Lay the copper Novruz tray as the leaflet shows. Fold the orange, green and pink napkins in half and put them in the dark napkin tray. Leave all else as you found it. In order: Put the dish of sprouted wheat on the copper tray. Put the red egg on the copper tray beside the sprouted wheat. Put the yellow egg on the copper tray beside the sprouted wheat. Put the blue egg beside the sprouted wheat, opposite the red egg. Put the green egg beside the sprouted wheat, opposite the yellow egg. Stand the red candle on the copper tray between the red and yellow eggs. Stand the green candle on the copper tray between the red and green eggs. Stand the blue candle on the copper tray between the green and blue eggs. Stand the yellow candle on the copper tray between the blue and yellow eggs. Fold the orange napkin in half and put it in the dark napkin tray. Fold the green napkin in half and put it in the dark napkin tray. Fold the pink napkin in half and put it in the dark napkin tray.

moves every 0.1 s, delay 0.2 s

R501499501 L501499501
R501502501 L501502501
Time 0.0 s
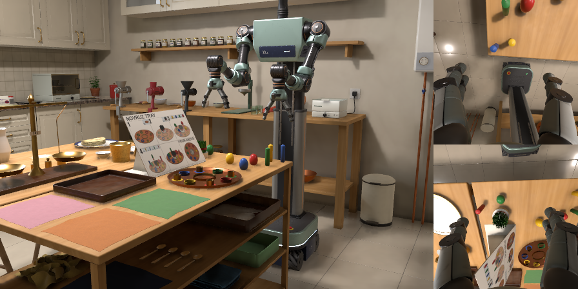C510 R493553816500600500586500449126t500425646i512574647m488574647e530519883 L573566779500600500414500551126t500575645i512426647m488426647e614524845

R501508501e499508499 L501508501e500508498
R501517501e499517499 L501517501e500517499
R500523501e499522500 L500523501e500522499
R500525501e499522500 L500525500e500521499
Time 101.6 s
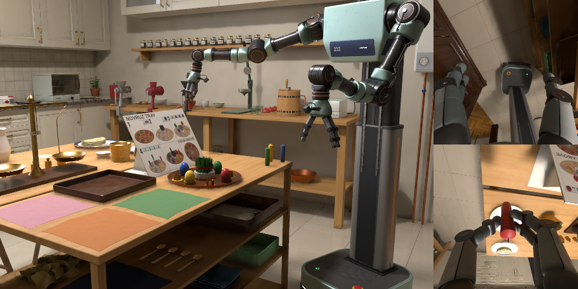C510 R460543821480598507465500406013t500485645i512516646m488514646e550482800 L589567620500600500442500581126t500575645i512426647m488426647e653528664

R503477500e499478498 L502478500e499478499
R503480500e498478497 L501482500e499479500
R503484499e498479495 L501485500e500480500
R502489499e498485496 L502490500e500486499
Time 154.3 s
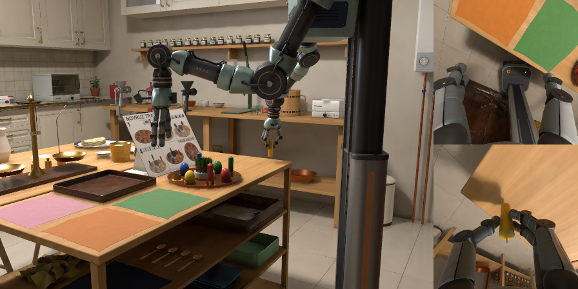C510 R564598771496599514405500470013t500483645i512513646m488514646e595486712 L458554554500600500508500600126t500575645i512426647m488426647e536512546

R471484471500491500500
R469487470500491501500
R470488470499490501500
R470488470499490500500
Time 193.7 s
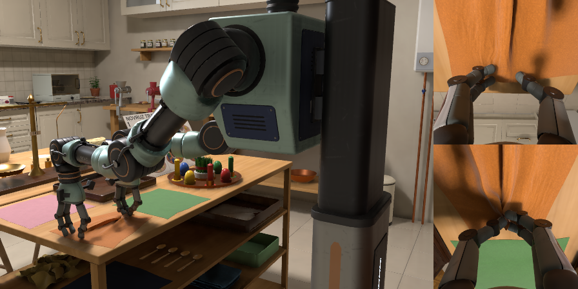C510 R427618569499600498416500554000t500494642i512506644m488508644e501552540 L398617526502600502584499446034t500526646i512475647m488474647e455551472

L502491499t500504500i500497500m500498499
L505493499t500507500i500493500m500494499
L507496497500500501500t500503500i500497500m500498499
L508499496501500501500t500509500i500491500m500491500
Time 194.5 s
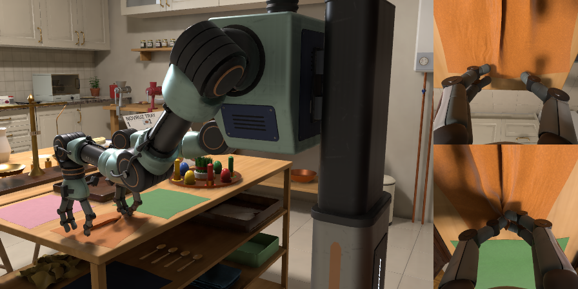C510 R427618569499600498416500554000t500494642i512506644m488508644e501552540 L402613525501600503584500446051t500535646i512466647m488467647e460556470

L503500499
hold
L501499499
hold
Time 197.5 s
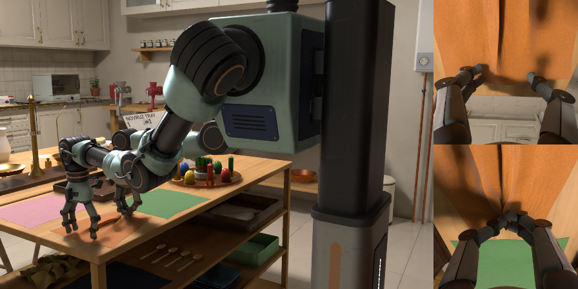C510 R427618569499600498416500554000t500494642i512506644m488508644e501552540 L403616527500600503584502446073t500546646i512455647m488456647e462557471

hold
L501500499
L501501499
L501501500
L501501500
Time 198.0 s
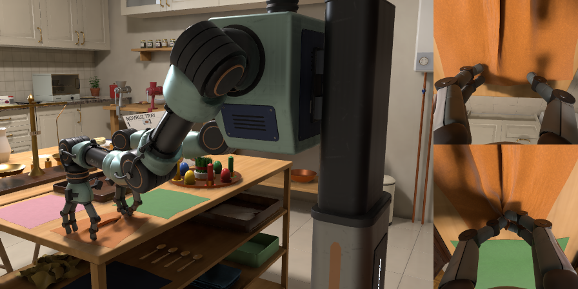C510 R427618569499600498416500554000t500494642i512506644m488508644e501552540 L403617527500600503584502446073t500546646i512455647m488456647e462557471

L501501500
hold
L500502500
hold
hold
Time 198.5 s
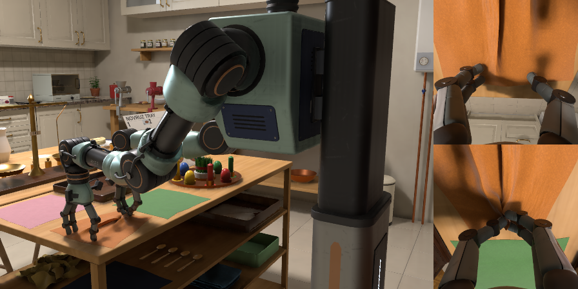C510 R427618569499600498416500554000t500494642i512506644m488508644e501552540 L403617527500600503584502446073t500546646i512455647m488456647e462557471

Lm500499500
hold
Lt500499500
hold
Lm500498500
L501503499
Lt500495500i500504500m500504500
hold
Lt500495500i500504500m500505500
Lt500495500i500505500m500505500
Lt500495500i500505500m500505500
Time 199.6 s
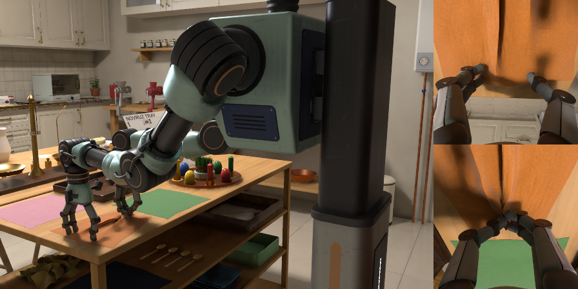C510 R427618569499600498416500554000t500494642i512506644m488508644e501552540 L403617527500600503584502446071t500545645i512458647m488457647e462556471

Lt500495500i500505499m500505500
Lt500495500i500505499m500505500
Lt500495500i500505500m500505500
Lt500495500i500505500m500505500
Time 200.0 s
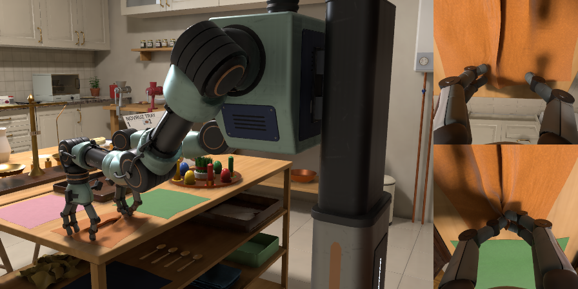C510 R427618569499600498416500554000t500494642i512506644m488508644e501552540 L403617527500600503584502446063t500542645i512463647m488461647e462556471

Lt500495500i500505500m500505500
Lt500495500i500505500m500505500
Lt500495500i500505500m500505500
Lt500495500i500505500m500505500
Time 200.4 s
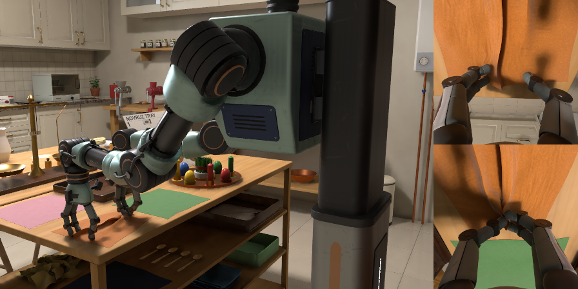C510 R427618569499600498416500554000t500494642i512506644m488508644e501552540 L403617527500600503584502446054t500538645i512469646m488465646e462556471

Lt500495500i500505500m500505500
Lt500495500i500505500m500505500
Li500505500m500505500
Lt500496500i500505500m500505500
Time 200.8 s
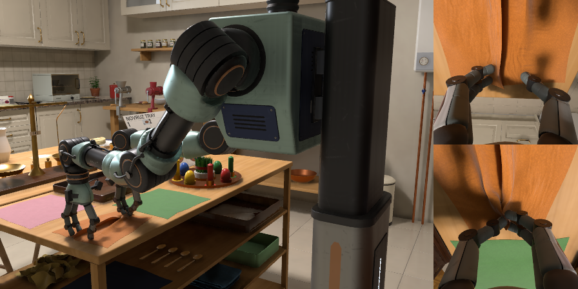C510 R427618569499600498416500554000t500494642i512506644m488508644e501552540 L403617527500600503584502446045t500534645i512475646m488470646e462556471

Lt500496500i500505500m500505500
Lt500496500i500505500m500505500
Lt500496500i500505500m500504500
Lt500496500i500505500m500504500
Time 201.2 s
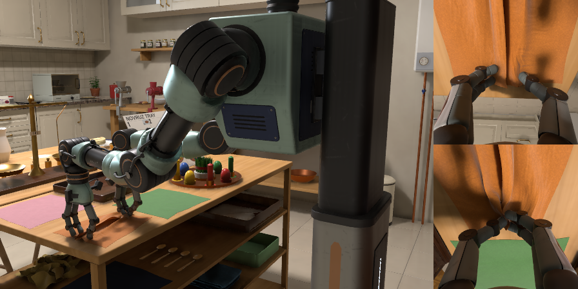C510 R427618569499600498416500554000t500494642i512506644m488508644e501552540 L403617527500600503584502446036t500531645i512480646m488475646e462556471

Lt500496500i500505500m500504500
Lt500496500i500505500m500504500
Lt500496500i500505500m500504500
Lt500496501i500505500m500504501
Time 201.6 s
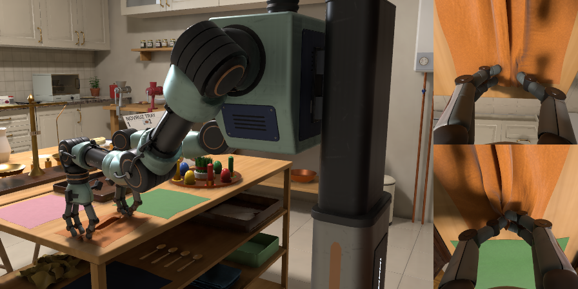C510 R427618569499600498416500554000t500494642i512506644m488508644e501552540 L403617527500600503584502446027t500527645i512486647m488480646e462556471

Lt500496501i500505500m500504501
Lt500496500i500505500m500504500
L501504499t500495500i500505500m500506500
Lt500495500i500506500m500505500
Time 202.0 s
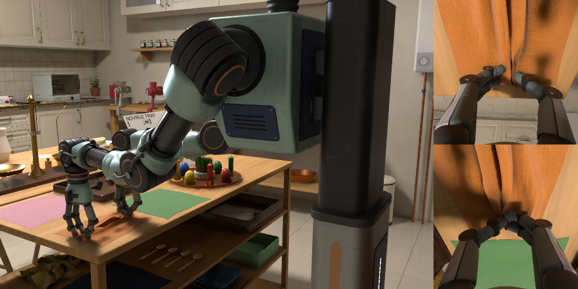C510 R427618569499600498416500554000t500494642i512506644m488508644e501552540 L403617527500600504584502446018t500523645i512491647m488485647e462556471

Lt500496500i500506499m500505500
L502503499t500495500m500506500
Lt500495500i500503500
Lt500495500m500505500
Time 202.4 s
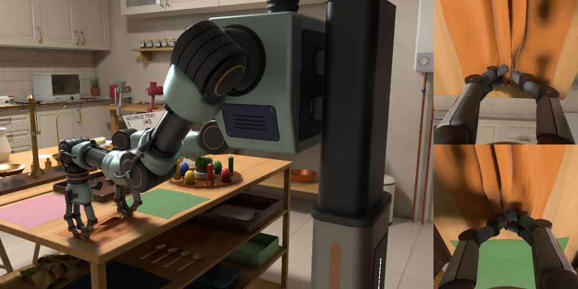C510 R427618569499600498416500554000t500494642i512506644m488508644e501552540 L403617527500600504584502446008t500518645i512497647m488489647e462556471

L501504499t500499500m500506500
L501504499
Lt500498499i500503499m500502499
L501503498t500488495i500509495m500507496
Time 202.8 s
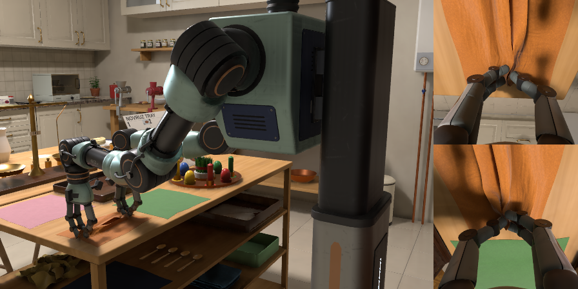C510 R427618569499600498416500554000t500494642i512506644m488508644e501552540 L403617527500600504584502446003t500516646i512498648m488494647e462556471

Lt500479491i500515492m500513493
L501503499t500474487i500519488m500518490
Li500519489
hold
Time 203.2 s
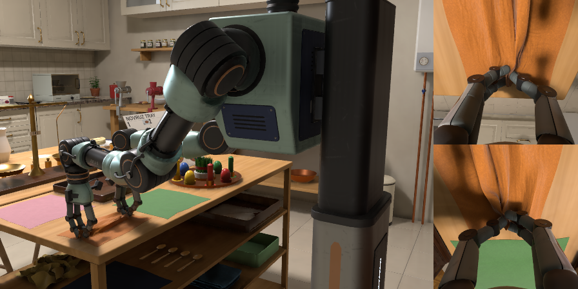C510 R427618569499600498416500554000t500494642i512506644m488508644e501552540 L403617527500600504584502446000t500515645i512500647m488497646e462557471

Lt500476488m500516491
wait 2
R502500500 L501501499
R502498500500500500500 L500498499
R502492500500500501500m500488495 L499493500
R502485500t500515492 L498486500501500500500
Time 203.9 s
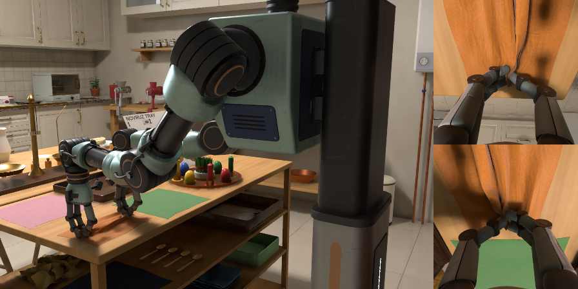C510 R427618569499600497416501554000t500494642i512506644m488508644e501553540 L403617527500600503584502446000t500514645i512500647m488497645e462557471

R502480500 L497481500
R501478500500500502500 L497480500
R499478501501500503500t500515492i500486494m500488495 L495479502501500500500
R498479502501500503500 L495480503502500501500
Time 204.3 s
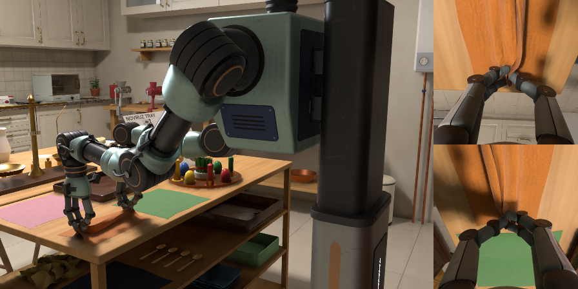C510 R427611569498600497416499554000t500495642i512506644m488508644e502554539 L402611527500600504584502446000t500514645i512500647m488497645e462556471

R496480503501500503500 L493480503503500502500
R494481504501500504500t500516491m500487494 L493480504503500503500
R492481505501500505500 L492481505504500503500
R491481506501500505500i500486493 L491482506504500503500
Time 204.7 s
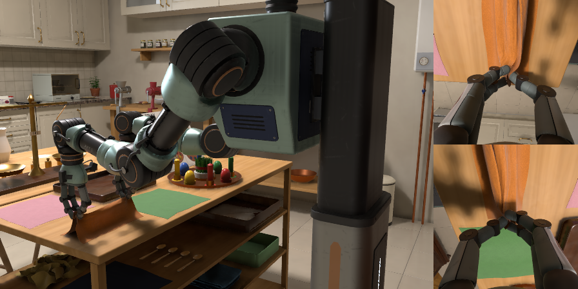C510 R425603571493600499416494554000t500495642i512506645m488507644e502554538 L399603529498600508584506446000t500514645i512500647m488497646e460554472

R490482507502500505500 L490483505504500504500
R490483507502500505500 L490483506504500504500
R490484507503499506500 L489484506504500505500
R489484507504499507500 L489484507504500506500
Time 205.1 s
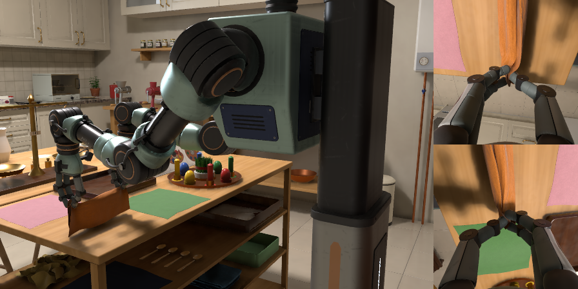C510 R421595574485599501416487553000t500495642i512506645m488507644e501553539 L394596532493599513584513447000t500514645i512500647m488497646e458552473

R488485507504500507500 L488485508505500507500
R487486508505500507500 L487486508505500508500
R487488508505500508500 L487487508505500508500
R488488508505500508500 L488488508505500507500
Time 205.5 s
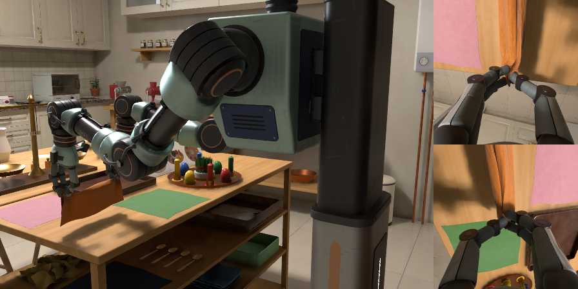C510 R415589577476597506418476552000t500495642i512506645m488507644e500551540 L389589535484597520582524448000t500514645i512500647m488497646e457551473

R489489508504500507500 L489489508504500507500
R490490506503500505500 L490491506504500506500
R493493504503500504500 L493493504503500504500
R497495502502500503500 L496495502
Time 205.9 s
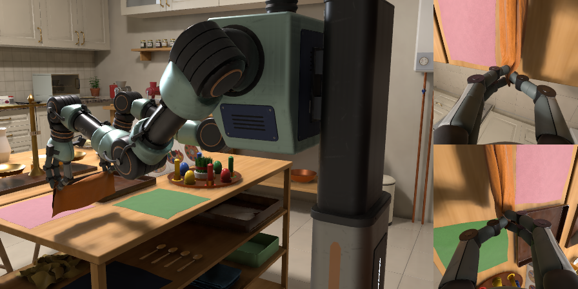C510 R409585581466593512421465550000t500495642i512506645m488507644e499550540 L383585539474593526579536450000t500514645i512500647m488497646e457550474

R499497501 L499497501501500501500
hold
hold
hold
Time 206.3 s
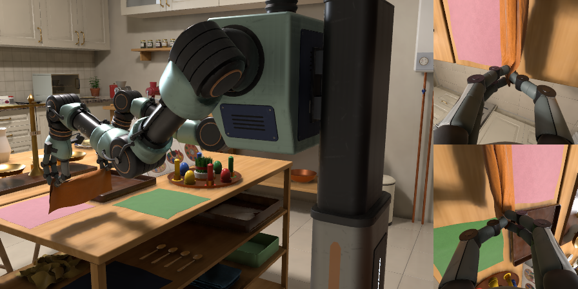C510 R407583582463592514422461549000t500495642i512506645m488507644e499550541 L381583540472592528578539451000t500514645i512500647m488497646e456550474

hold
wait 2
L502499498
hold
hold
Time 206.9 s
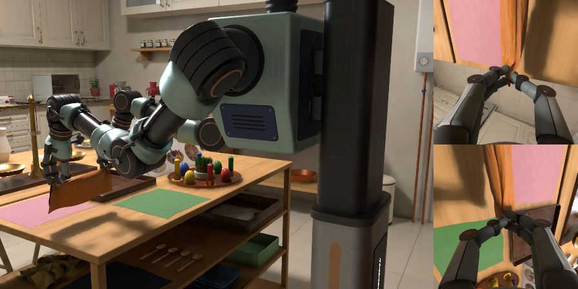C510 R407583582463592514422461549000t500495642i512506645m488507644e499550541 L381583540472592528578539451000t500514645i512500647m488497646e456550474

hold
hold
hold
hold
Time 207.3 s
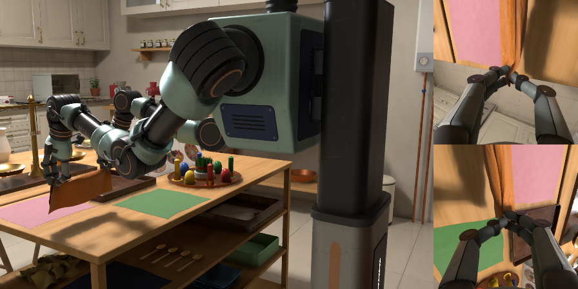C510 R407583582463592514422461549000t500495642i512506645m488507644e499550541 L381583540472592528578539451000t500514645i512500647m488497646e457550474

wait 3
B502496500
B506489500
L501499501 B512480501
B518470501
B523462501
